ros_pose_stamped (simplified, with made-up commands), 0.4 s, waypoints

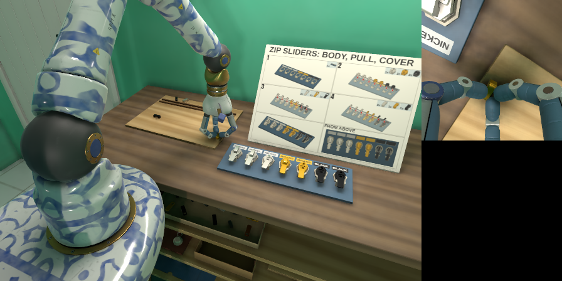R 506 -77 16, 0 0 -100, 1 100 0, 8, tips 0 -14 133, 9 7 132, -9 7 132. Base. Camera -166 -344 496, 76 33 -57, 39 -92 -2
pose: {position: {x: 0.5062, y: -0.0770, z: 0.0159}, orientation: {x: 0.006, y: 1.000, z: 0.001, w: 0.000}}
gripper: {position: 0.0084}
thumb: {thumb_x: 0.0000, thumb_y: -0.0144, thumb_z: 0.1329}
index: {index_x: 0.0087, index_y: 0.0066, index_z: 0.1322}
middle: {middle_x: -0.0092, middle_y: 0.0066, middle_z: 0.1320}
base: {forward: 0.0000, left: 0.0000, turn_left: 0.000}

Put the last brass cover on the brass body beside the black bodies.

pose: {position: {x: 0.5031, y: -0.0896, z: 0.0449}, orientation: {x: 0.006, y: 1.000, z: 0.001, w: 0.000}}
gripper: {position: 0.0000}
thumb: {thumb_x: 0.0000, thumb_y: -0.0111, thumb_z: 0.1309}
index: {index_x: 0.0074, index_y: 0.0040, index_z: 0.1312}
middle: {middle_x: -0.0078, middle_y: 0.0046, middle_z: 0.1307}
